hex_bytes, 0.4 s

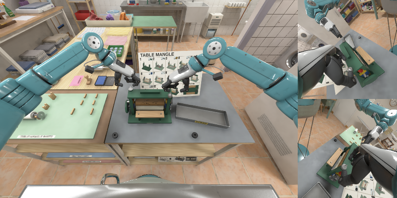R 120 372 352, 0 100 -1, -100 0 0, 27, tips 16 17 106, 16 76 108, 6 44 74. L -102 372 389, 0 100 -1, -100 0 0, 27, tips 16 -18 106, 16 -76 107, 6 -44 74. Base. Head 0 50. Camera 595, 0 77 64, 100 0 0

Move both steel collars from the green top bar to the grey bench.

76C8A282E800800800B618008008008008008008008008007427A182F80180780AB64800800800800800800800800800800800800800800
